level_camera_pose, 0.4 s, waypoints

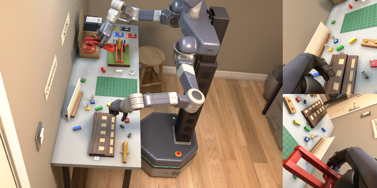R -118 1057 1523, -47 88 -1, 1 0 -100, 42, tips 16 17 125, 24 74 125, 6 75 125, -10 43 56, -22 42 51. L 25 1148 1032, 0 100 0, 66 0 -75, 34, tips 15 -22 124, 23 -72 125, 6 -71 125, -10 -40 66, -21 -39 60. Base. Camera 2138, 8 69 72, 99 -12 0
R471764631453588499501500400042t500500500i500500500m500500500r500500500l500500500 L506787508500600500566500425034t500500500i500500500m500500500r500500500l500500500 B500500500

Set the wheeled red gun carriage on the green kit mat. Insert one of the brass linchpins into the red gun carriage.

R472764629452588500501500400027t500518497i499491498m500490497 L507788506500600501566500425034t500501500i500499500l501500499 B463587502
